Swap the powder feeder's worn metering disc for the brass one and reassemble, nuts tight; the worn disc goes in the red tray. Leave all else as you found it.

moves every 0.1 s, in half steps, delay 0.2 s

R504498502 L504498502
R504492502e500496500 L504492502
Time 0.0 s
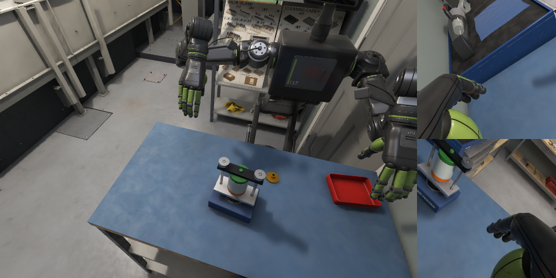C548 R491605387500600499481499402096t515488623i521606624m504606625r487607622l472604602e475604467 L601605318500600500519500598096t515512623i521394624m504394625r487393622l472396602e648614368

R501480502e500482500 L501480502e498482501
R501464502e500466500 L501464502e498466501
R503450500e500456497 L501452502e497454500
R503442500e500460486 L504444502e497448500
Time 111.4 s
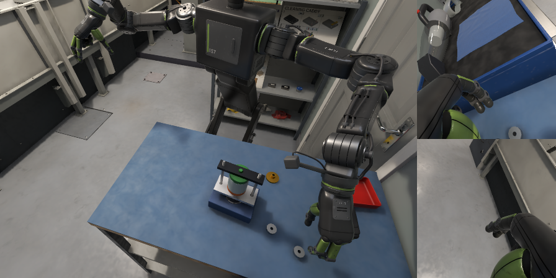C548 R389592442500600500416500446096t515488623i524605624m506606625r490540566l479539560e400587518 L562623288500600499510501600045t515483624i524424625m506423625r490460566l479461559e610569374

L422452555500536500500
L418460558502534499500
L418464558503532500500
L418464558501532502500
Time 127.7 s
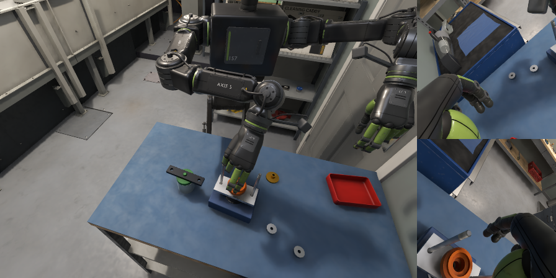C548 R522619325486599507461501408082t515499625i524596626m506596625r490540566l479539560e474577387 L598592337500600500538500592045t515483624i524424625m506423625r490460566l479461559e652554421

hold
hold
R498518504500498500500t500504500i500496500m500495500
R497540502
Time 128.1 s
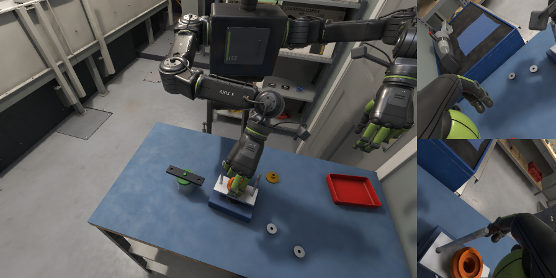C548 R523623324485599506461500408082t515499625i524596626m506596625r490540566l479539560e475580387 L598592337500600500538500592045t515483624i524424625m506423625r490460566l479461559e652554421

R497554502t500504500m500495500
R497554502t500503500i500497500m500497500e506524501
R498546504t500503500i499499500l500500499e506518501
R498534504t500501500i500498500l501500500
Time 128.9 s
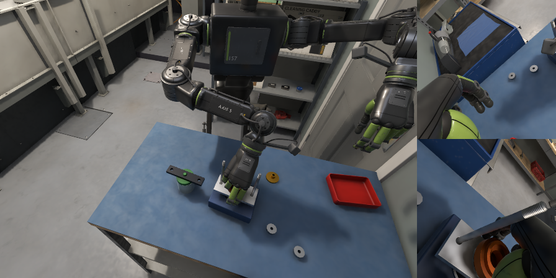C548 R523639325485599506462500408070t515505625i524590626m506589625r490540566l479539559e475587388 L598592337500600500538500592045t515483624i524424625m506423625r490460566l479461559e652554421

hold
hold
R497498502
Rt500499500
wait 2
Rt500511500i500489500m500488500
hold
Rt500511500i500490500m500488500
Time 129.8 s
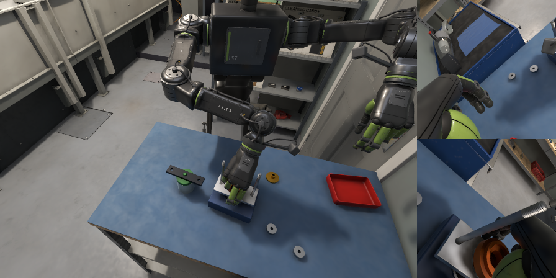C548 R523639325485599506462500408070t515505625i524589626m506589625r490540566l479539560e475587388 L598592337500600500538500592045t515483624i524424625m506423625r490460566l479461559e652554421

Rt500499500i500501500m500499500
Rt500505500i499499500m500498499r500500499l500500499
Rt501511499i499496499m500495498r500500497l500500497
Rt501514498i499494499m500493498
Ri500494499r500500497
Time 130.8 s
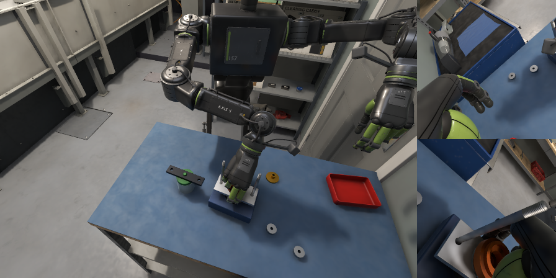C548 R523639325485599506462500408053t515512624i524581625m506581625r491540561l479539555e475587388 L598592337500600500538500592045t515483624i524424625m506423625r490460566l479461559e652554421

hold
R497474502r499501498l500501499 Lt500512500i500488500m500488500
R497452502 Lt500521500i500479500m500479500
R500440503 Lt500519500
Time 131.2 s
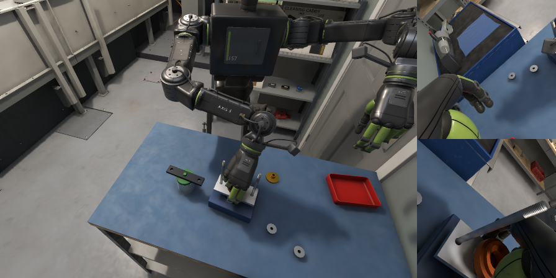C548 R523639325485599506461500408053t515512624i524581625m506581625r491540558l479539553e475587388 L598592337500600500538500592045t515483624i524423625m506423625r490460566l479461559e652554421

R498440504r500501499l500501499 Lm500489500
R498438501
R498438501
R500438503r500502499l500501499e506466498
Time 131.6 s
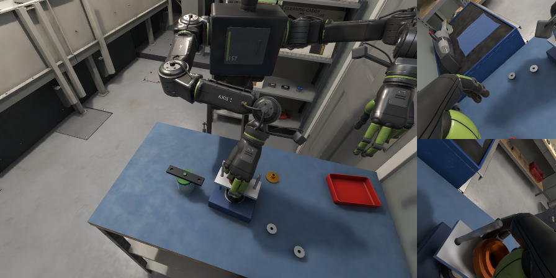C548 R522626325485599506462500408053t515512624i524581625m507580625r490541557l478541552e474582387 L598592337500600500538500592086t515503624i524403625m506403625r490460566l479461559e652554421

R497440502e504466499 L492498503
R497442502e506468501 L467502499499500498500
R497440502 L437508493498500497500
R497442502 L411516489498500494500
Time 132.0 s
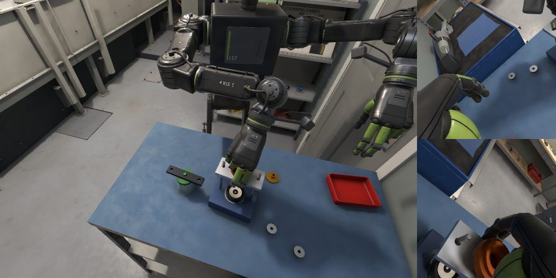C548 R523614325485599506462500408053t515512624i524581625m507580625r490543556l478542551e474575387 L597592337500600500538500592087t515504624i524403625m506403625r490460566l479461559e652553421

R493436500 L395514486e439482445
R476434500 L389516485497500495500e428480443
R456428500 L389516485497500495500e422484445
R436424499 L390518487497500495500e416490447
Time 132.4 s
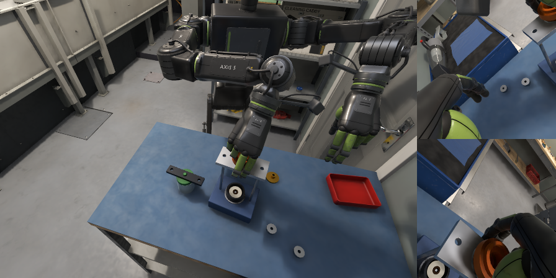C548 R522601324485599506462500408053t515512624i524581625m507580625r490543556l478542551e476569388 L577596334503600499538500592086t515504624i524403625m506403625r490460566l479461559e642551412

R424424500 L390518487497500495500e409492451
R418424499 L390516487497500495500
R418424499 L390516487497500495500
R420424498 L392522486497500495500
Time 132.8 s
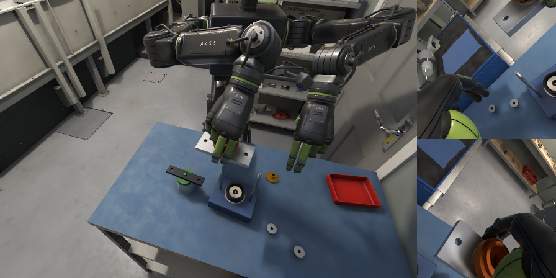C548 R508586324485599506462500408053t515512624i524581625m507580625r490543556l478542551e468561390 L554600330507600497538500592086t515504624i524403625m506403625r490460566l479461559e624548401

R422426497 L398532487495500493500
R422426497 L413552491495500493500e402526476
R423426498 L433574491495500493500e418536482
R433432498 L459592497497500495500e442546484
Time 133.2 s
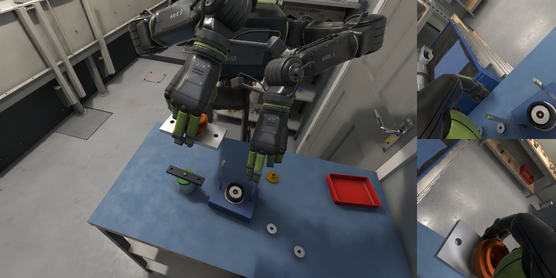C548 R490570322486599506462500408053t515512624i524581625m507580625r490543556l478542551e459554393 L531607326512599495538500592087t515504624i524403625m506403625r490460566l479461559e602550393

R447444498t502515499m499491499 L483600500497500495500
R471466501 L498588501
L504568502496500498500
L505538504
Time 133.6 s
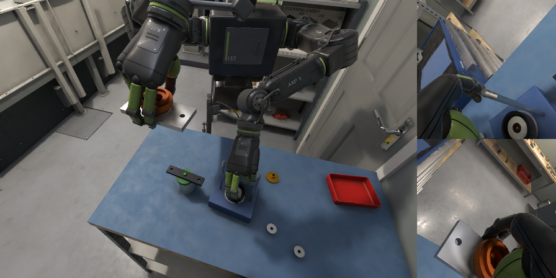C548 R475557321486599506462501408053t515512624i524580625m506580625r490543556l478542551e456547397 L522627325517598494538499592086t515504624i524403625m506403625r490460566l479461559e589559389

hold
Rt499516498m500492498
hold
hold
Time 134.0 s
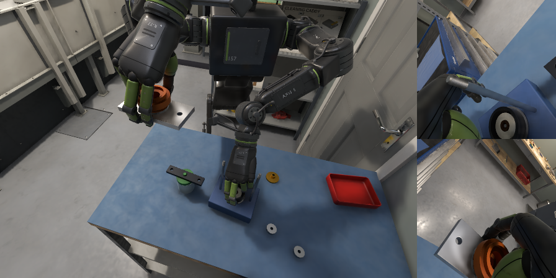C548 R475557321486599506462500408053t516512625i524580625m506580626r490543556l478542551e455547397 L522634325517598492538500592086t515504624i524403625m506403625r490460566l479461559e588564388

hold
R507496503
R508496504 L505496504
R508496504
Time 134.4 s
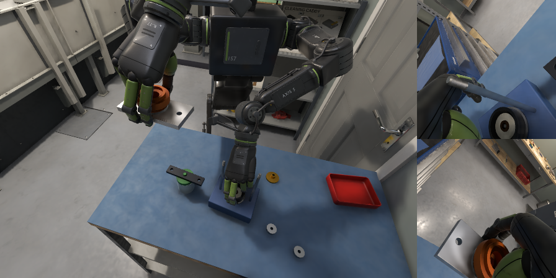C548 R475557321486599506462500408053t515512625i524580625m506580625r490543556l478542551e455547397 L522634325517598492538500592086t515504624i524403625m506403625r490460566l479461559e588564388

hold
hold
hold
L501518502t500487500i500513500m500512500
L501538502
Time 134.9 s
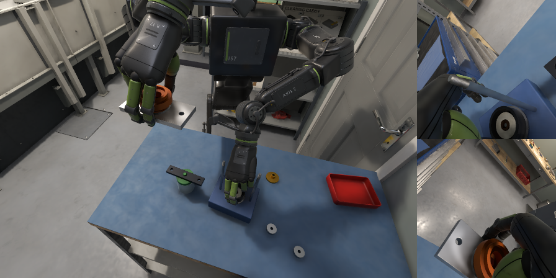C548 R476557321486599506462500408053t515512625i524580625m506580625r490543556l478542551e456547397 L523634325517598492538500592086t515504624i524403625m506403625r490460566l479461559e588564388

L502542503t500488500i500512500m500512500e488526496
L502534503t500489500i500512500m500512500e489520498
L501516504t500489500i500511500m500512500e492512499
Lt500497500i500501500m500501500
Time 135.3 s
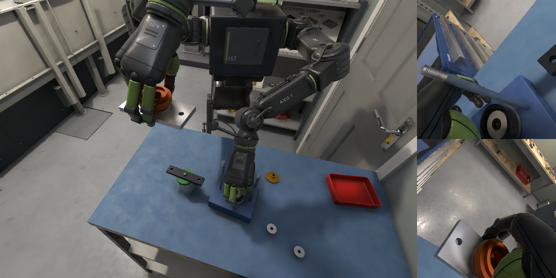C548 R476557321486599506462500408053t515512625i524580625m506580625r490543556l478542551e456547397 L523641325518598493538500592063t515492624i524415625m506414625r490460566l479461559e587567388

L502498503t501493499i500501499m500499499r500500498l500499498
Lt501491499i499502500m500499499r500500497l501500497
Lt500491499i499506500m500504499l501499497
L502498503i499507500m500505500r500500497l501499498
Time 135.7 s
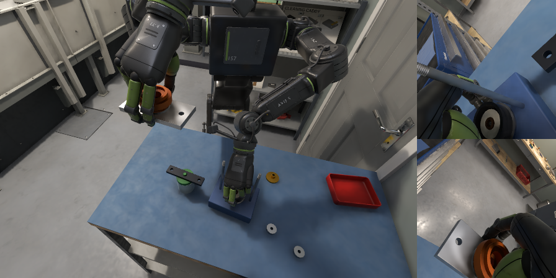C548 R476557321486599506462500408053t515512625i524580625m506580625r490543556l478542551e456547397 L522643325517598492538500592054t515488624i524419625m506419625r490460565l478461559e586568388

Lr500500497l501500498
Ll500500498
Lr500500497l500500498
hold
Lr499499497l500499498
hold
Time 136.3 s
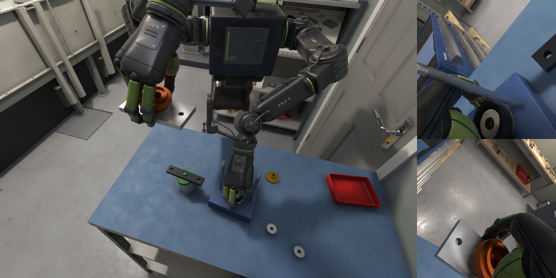C548 R476557321486599506462500408053t515512625i524580625m506580625r490543556l478542551e456547397 L522643325517598492538501592052t515487624i524420625m506420625r491460560l479460554e586568388

hold
Lt501491499r500499498l500499498
hold
hold
Lr500498499
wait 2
L502470503
L503444508
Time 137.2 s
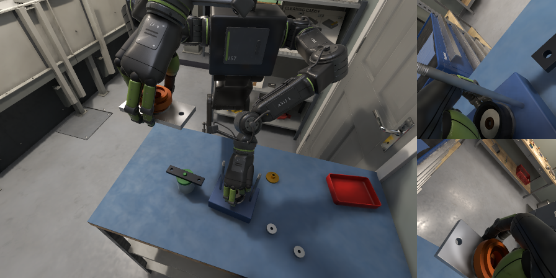C548 R476557321486599506462500408053t515512625i524580625m506580625r490543556l478542551e456547397 L522643325517598492538501592052t515487624i524420625m506420625r490457555l478458551e586568388

L512450531
L521474561e533462506
Rt499515498i500493500 L529492580
L531504589
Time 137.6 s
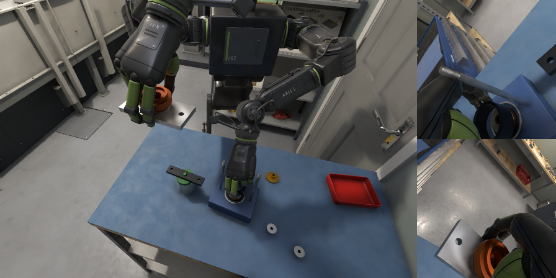C548 R476557321486599506462500408053t515512625i524580625m506580625r490543556l478542551e456547397 L524635329517598492538501592052t515487624i524420625m506420625r490457555l478458551e590563388

L526522592e540508501
L520538594e532530497
L516546596
L515548590
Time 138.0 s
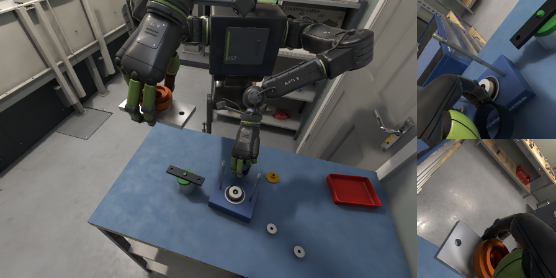C548 R476557322486599506462500408053t514512625i524580626m506580625r490543556l478542551e456547397 L529638348517598492538501592052t515487624i524420625m506420625r490457555l478458551e599559390

L511550561502500499500e508548494
L506550533e508560494
L504532512e500538497
R502496503e503494500
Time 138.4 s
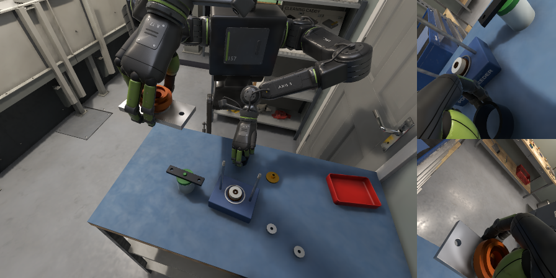C548 R476557322486599506462500408053t514512625i524580626m506580625r490543556l478542551e456547397 L532649364517598492538501592052t515487624i524420625m506420625r490457555l478458551e603567389

hold
hold
Rt501516498i499494499 L501500504
L501502502
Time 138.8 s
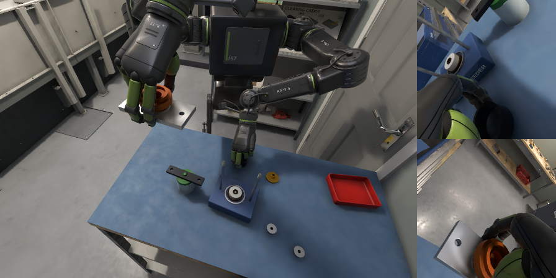C548 R476557321486599506462500408053t514512625i524580626m506580625r490543556l478542551e456546397 L532652364518598493538500592052t515487624i524420625m506420625r490457555l478458551e603571388

L501506502
L501508502
L502508503
L502508503
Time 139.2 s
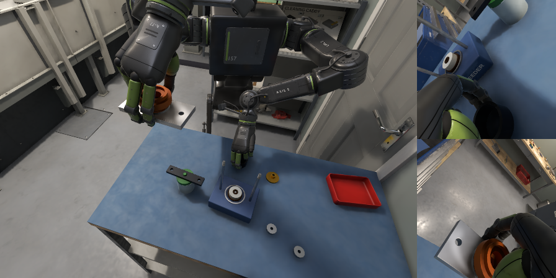C548 R476557321486599506462500408053t515512625i524580625m506580625r490543556l478542551e456546397 L532653364518598493538500592052t515487624i524420625m506420625r490457555l478458551e602572388

L502508503
L502496503
hold
hold
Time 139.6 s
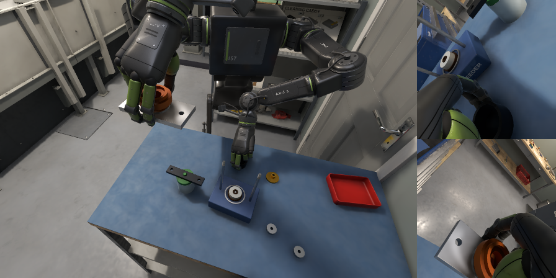C548 R476557322486599506462500408053t515512624i524580625m506580625r490543556l478542551e456546397 L532655364517598492538501592052t515487624i523420625m506420625r490457555l478458551e602574388

hold
hold
hold
Rt502515498 L501498502t500493500i500504500m500503499
Lt500497500i500502500m500501500
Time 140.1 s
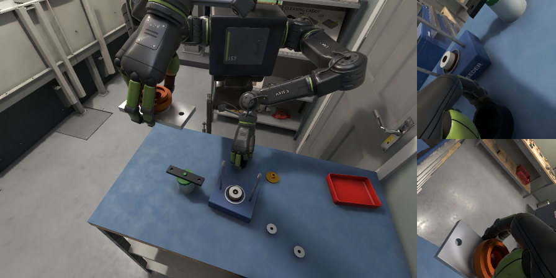C548 R476557321486599506462500408053t515512624i524580625m506580625r490543556l478542551e456546397 L532654364518598493538500592052t515487624i524420625m506420625r490457555l478458551e602573388

Lt500501500i500499500m500499500
Lt500503500i500497500m500497500
Lt500505500i500495500m500495500
L502498503t500510500i500490500m500489500r500501502l500501501
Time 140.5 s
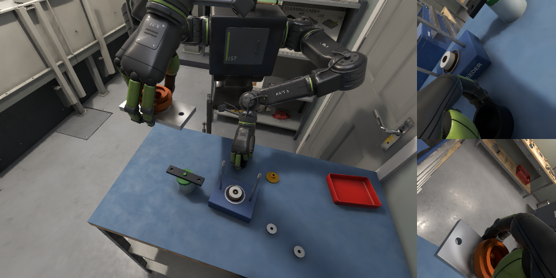C548 R476557321486599506462500408053t516512624i524580625m506580625r490543556l478542551e456546397 L532654364518598493538500592054t515489624i524419626m506420626r490457555l478458551e602573388

Lt500508500m500491500r500502506l501502505
Lt500505500r500502505l500502504
Lt500501500m500499500r500502507l501502506
hold
